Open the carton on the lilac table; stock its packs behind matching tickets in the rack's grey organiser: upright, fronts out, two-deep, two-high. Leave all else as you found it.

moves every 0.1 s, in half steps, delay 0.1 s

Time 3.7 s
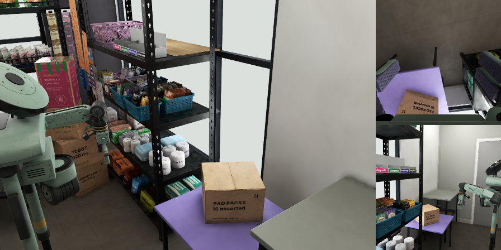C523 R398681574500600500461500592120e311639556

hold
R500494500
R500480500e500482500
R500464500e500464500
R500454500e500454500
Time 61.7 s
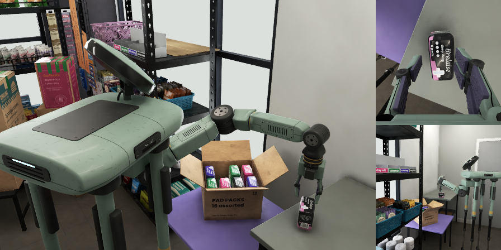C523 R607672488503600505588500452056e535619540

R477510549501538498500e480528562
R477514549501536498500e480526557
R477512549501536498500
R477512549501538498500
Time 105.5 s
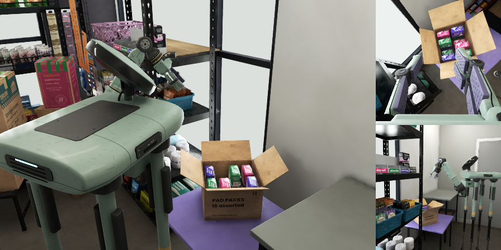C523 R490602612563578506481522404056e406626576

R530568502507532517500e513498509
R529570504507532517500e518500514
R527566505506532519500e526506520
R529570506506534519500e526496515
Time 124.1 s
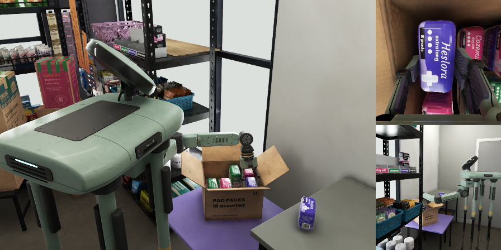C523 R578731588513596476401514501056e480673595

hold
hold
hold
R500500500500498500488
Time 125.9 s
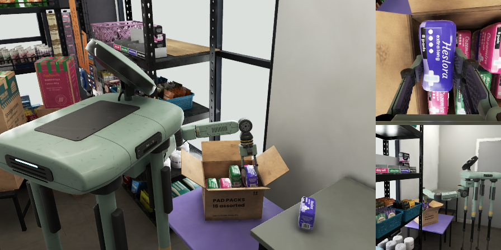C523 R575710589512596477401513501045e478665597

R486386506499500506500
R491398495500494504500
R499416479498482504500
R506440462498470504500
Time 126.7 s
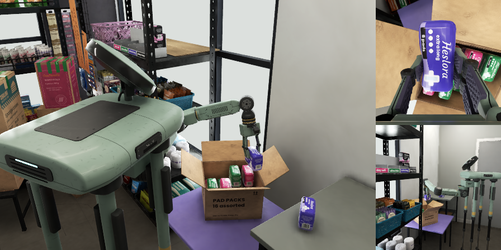C523 R576679577515597480406508468045e480645596

R518482446498462499500
R518482446498462499500
R518482446498462499500
R517482448500462500500
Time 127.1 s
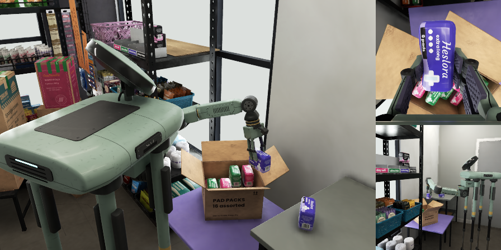C523 R580676566520597485418508443045e483640595

R517482448500462500500
R517482448500462500500
R518482446498460499500
R518482446498462499500
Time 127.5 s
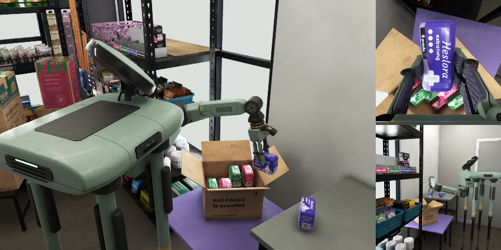C523 R583672556523597491435508424045e486635593

R518482446500462500500
R517480448500462500500
R518480446500460500500e536470473
R517482448500462500500
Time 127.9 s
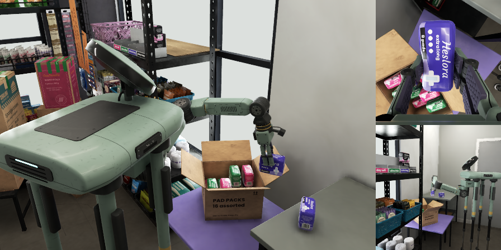C523 R587668544525597497459508409045e493627588

R517482448500462500500e546488472
R518482446498462499500e549496471
R517482448498462499500e547488465
R517482448500462500500e543474459
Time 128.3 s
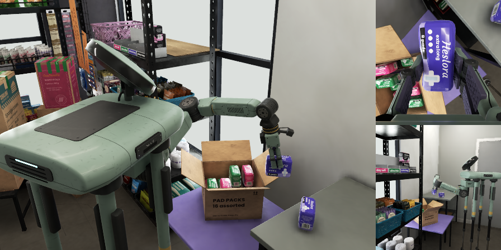C523 R591665533525597504486507401045e502624582

R516482447500462500500e550488458
R517480446501460498500e553498457
R518482446501462498500
R517482448500462500500
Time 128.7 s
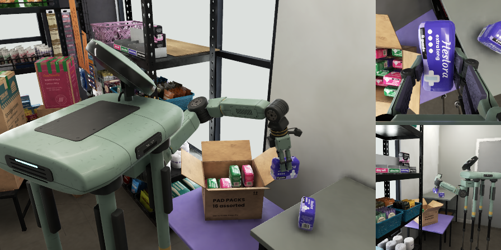C523 R595661522523597511515508401045e512621573

R517484446500462500500
R517488446500462500500
R517492448500462500500
R517494448500462500500
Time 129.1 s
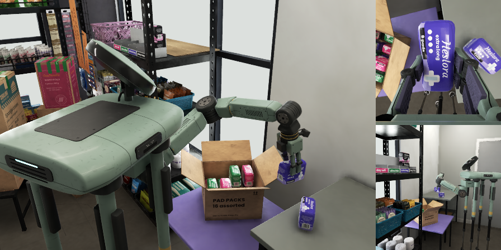C523 R599658510518597517542508410045e521616561

R517498448501462498500
R517498446501462498500
R517500446498462499500
R517500446498462499500
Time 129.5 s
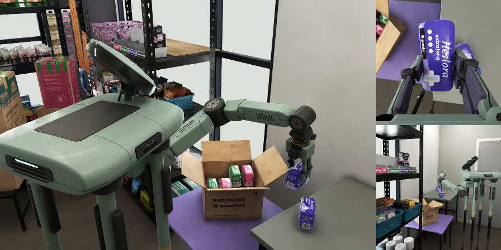C523 R602657499513597522566508425045e529614548

R517500448500462500500
R518500446500462500500
R516500447501462498500
R513510457501468498500
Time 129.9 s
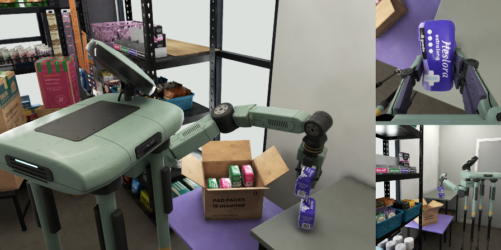C523 R606657486505597525586508450045e537615530

R508528471500480500500
R505540485500490500500
R503534495
R501522498
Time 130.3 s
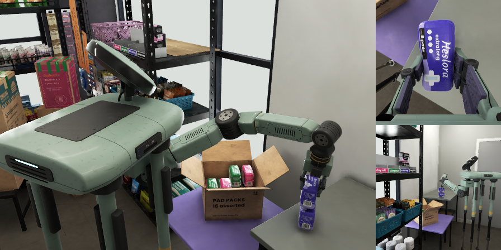C523 R608663482503597525591508459045e539618525

R500510500
hold
hold
R500500500500498500540
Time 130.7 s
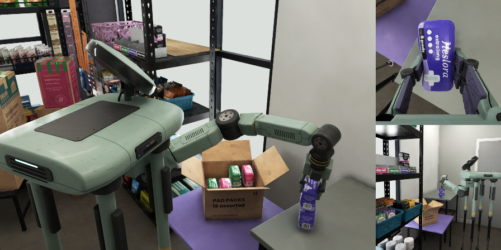C523 R608665482503597525591508459045e539619526

R500500500500498500540
R500500500500500500540
R500500500500500500540
R500500500500500500540
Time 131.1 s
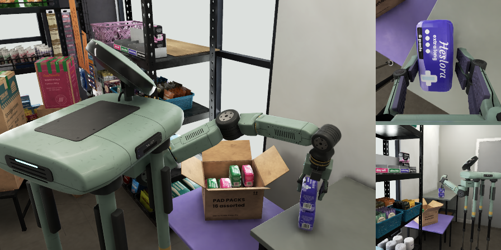C523 R608665482503597525591508460069e539619526

R500500500500500500540
R500500500500500500540
R500500500500500500533
hold
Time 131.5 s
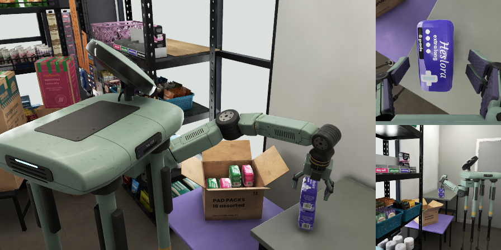C523 R608665482503597525591508460099e539619526

hold
hold
hold
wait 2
R500496500
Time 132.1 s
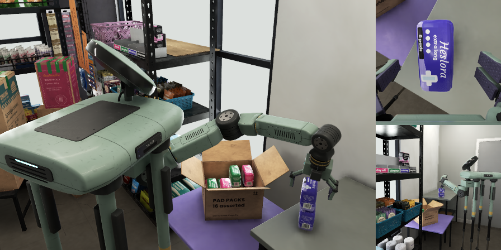C523 R608665482503597525591508460119e539619526

R500472500
R499448502500502500500
R496442503500512496500
R494458504502522492500
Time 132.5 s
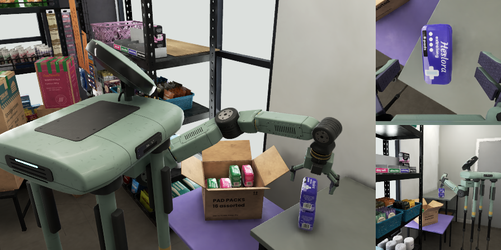C523 R607657482505597525590507457119e538615525

R492476507504528488500
R492494507504532488500
R492502507502534487500e484496550
R492504507502534487500e489510553
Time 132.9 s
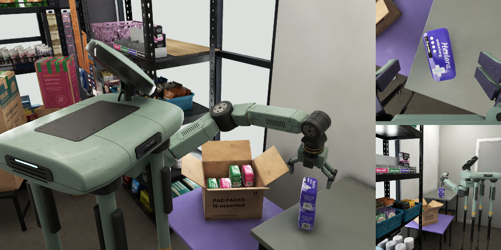C523 R606654483517595525580502440119e535612531

R492504507502534487500e492518552
R492504507502534487500e488514550
R490502506504534488500e484510548
R490502506504532488500e488518546
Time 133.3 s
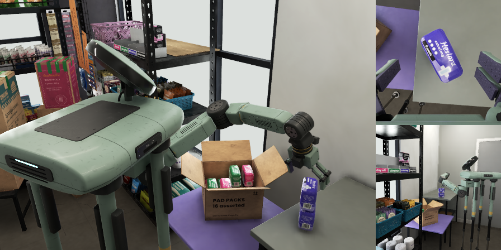C523 R604654485532592520562496422119e532615542

R490504506502532487500e489528548
R492504507502532487500e487528547
R492502507502532487500
R490502506504534488500
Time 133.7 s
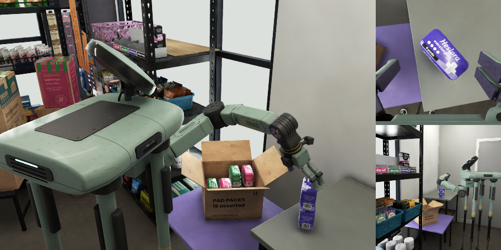C523 R602655486547588512537492408119e528620555

R490502506504534488500
R491502504502532487500
R493504505503532486500
R490504506504534488500
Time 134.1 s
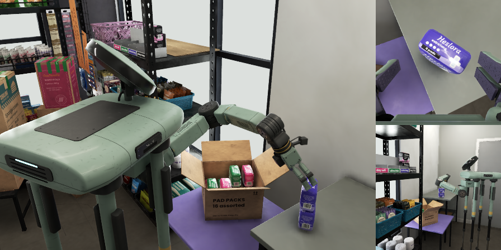C523 R600655487557582501513492401119e523624564

R490504506504534488500
R490502506502534487500
R490502506502534487500
R490502506502534487500
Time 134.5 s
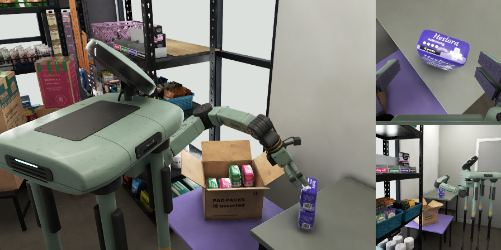C523 R598656489562578489490495401119e518628571

R491504504503532486500
R493514505501532485500
R495540504498526481500
R498568504495520475500e465590543
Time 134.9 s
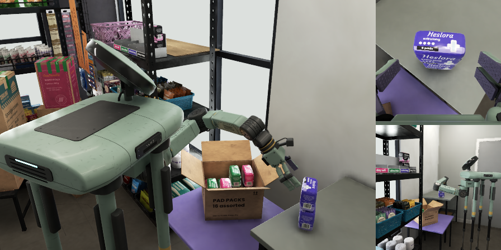C523 R596658490566571475466498406119e512636579

R500588500492510471500e469608534
R503590499489504474500
R502578496489502478500
R501554498492500485500
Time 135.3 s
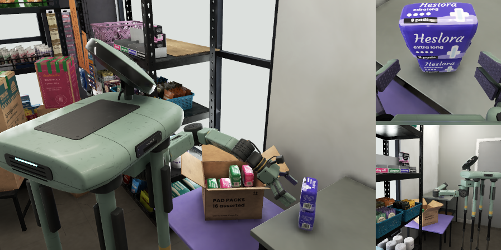C523 R596676490576555466459500409119e505657586

R501530498
R500510500499500497500
hold
hold
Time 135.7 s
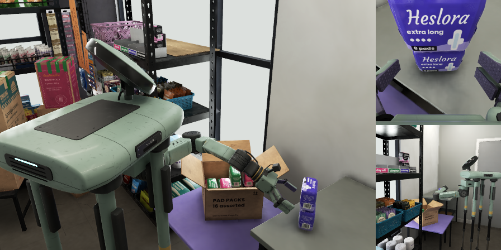C523 R596681489579550465459500409119e502668587

R518504491500494500500
R534510481500492500500e542498474
R540512480500492500500e542500474
R534508486
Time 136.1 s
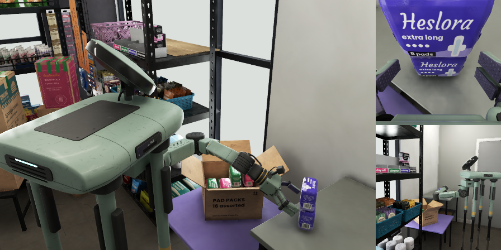C523 R602683486581550468463500407119e508668583

R531506487
R531508487
R531506487
R527504491
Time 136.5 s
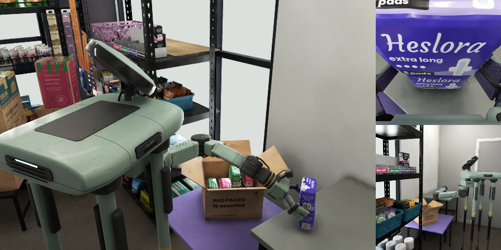C523 R609684484581550469464500407119e514669579

R516502495
R505502498
hold
hold
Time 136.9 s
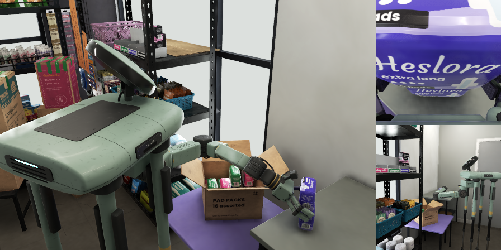C523 R611685483581550469464500407119e515669578

hold
R500500500500500500466
hold
hold
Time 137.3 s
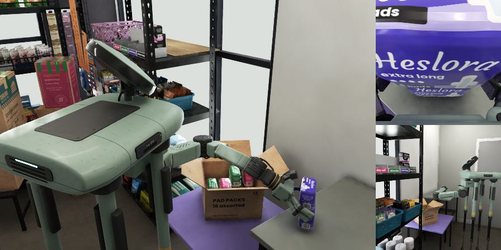C523 R611685483581550469464500407116e515669578

hold
hold
hold
hold
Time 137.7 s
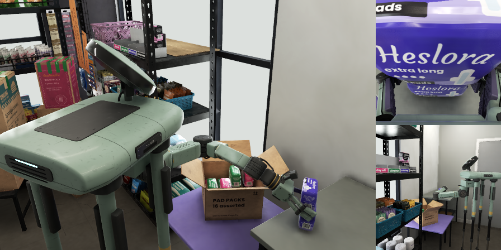C523 R611685483581550469464500407087e515669578

hold
hold
hold
hold
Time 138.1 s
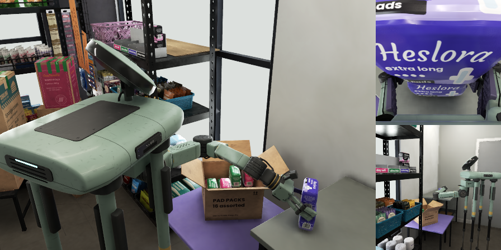C523 R611685483581550469464500407087e515669578

R500496500
R500478500
R500458500
R500438500
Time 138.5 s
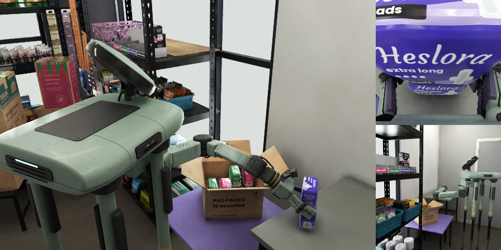C523 R611682483581550469464500407086e515668578

R497422501e507442499
R480414508500502500500
R460410518500504500500
R437426531500508500500
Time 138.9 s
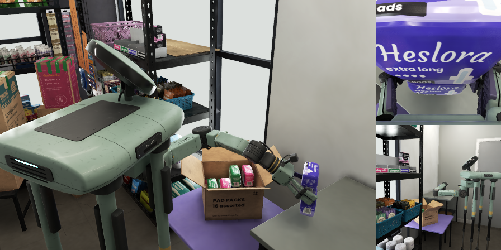C523 R607663485580550468463500407086e514655581

R422440539499510497500
R413450543499512497500
R411452542498512499500
R411452542500512500500
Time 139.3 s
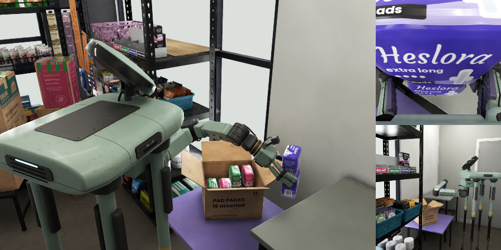C523 R591653492579549462456500410086e502653588

R411452542500512500500
R408450543498512499500
R410450544498512499500
R413452543498512499500
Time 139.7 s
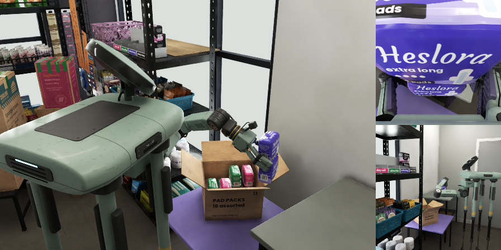C523 R572642501576548455449500414086e484653596

R411452542500512500500
R412452540500512500500
R411450542498512499500
R416452542498512499500e452530502
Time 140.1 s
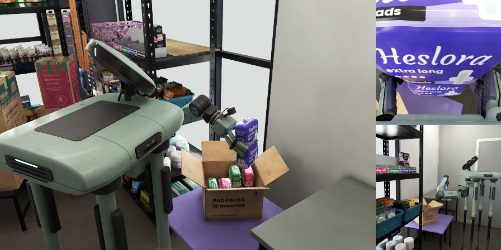C523 R553632510572547449442500419086e468657599

R421456541498512499500e460528500
R434462533500510500500e470520501
R452474523500506500500
R476486512
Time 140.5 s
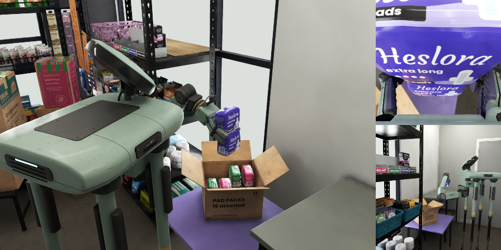C523 R536623518568546444436501423086e457662599

R493494505
hold
hold
hold
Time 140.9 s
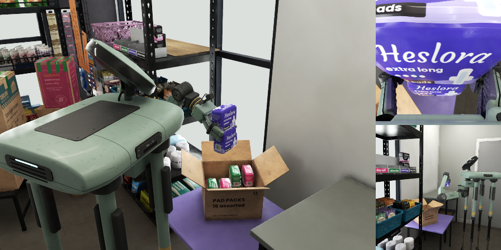C523 R535622519568546443436500423086e457662599

hold
hold
hold
hold
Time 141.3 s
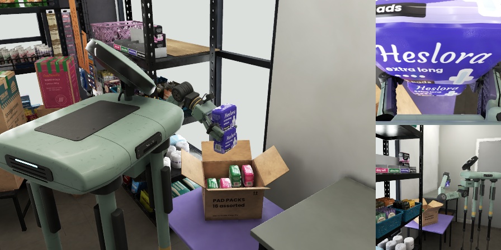C523 R535622519568546443436500423086e457662599

hold
hold
hold
hold
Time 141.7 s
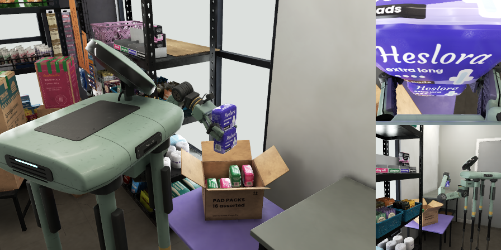C523 R535622519568546443436500423086e457662599

E507494
E528472
E560439
E592407
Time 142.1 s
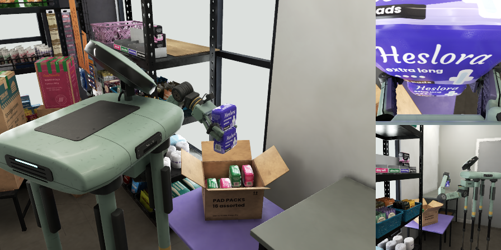C523 R535622519568546443436500423086e457662599

E613385
E617380
E602395
E571427
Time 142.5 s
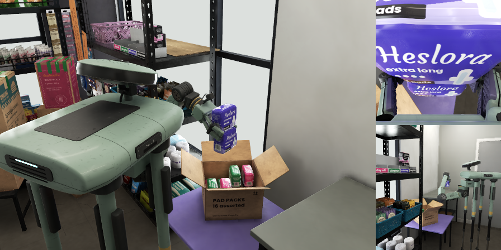C523 R535622519568546443436500423086e457662599

hold
hold
hold
hold
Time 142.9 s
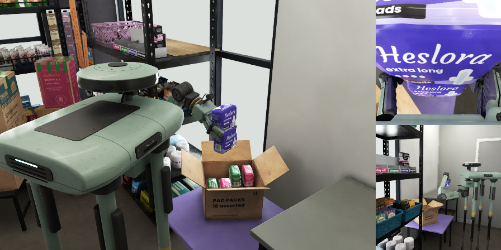C523 R535622519568546443436500423086e457662599

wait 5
B501501500
B502504500
B503508500
B504511500
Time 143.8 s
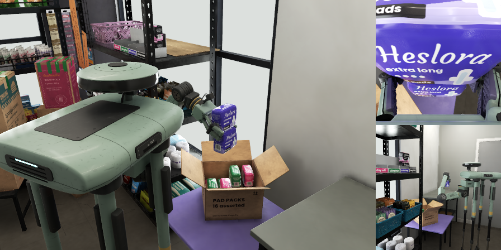C523 R535622519568546443436500423086e456662601

B505515500
B507518500
B508521500
B509524500
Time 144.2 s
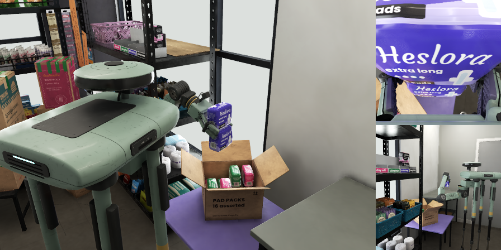C523 R530622525568546443436500423086e450662606

B510527500
B512530500
B513533500
B514535500
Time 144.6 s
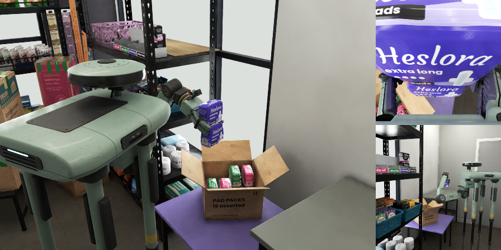C523 R522622533568546443436500423086e444662614

B514537501
B515539501
B515540500
B516543500
